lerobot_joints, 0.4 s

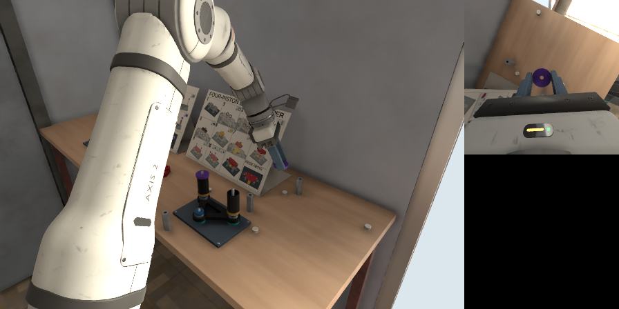R joints -20 34 88 -29 59 -80, 654 113 185, 18 -38 -91, -90 -43 0, 37. Torso joints 519. Base. Camera 46 -217 571, 68 56 -47, 63 -78 -1
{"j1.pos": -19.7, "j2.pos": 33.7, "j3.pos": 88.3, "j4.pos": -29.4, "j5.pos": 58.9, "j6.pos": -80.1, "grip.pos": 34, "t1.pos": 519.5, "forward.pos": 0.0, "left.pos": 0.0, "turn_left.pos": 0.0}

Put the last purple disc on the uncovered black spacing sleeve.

{"j1.pos": -29.1, "j2.pos": 28.0, "j3.pos": 99.9, "j4.pos": -29.7, "j5.pos": 57.6, "j6.pos": -69.0, "grip.pos": 25, "t1.pos": 519.4, "forward.pos": 0.0, "left.pos": 0.0, "turn_left.pos": 0.0}
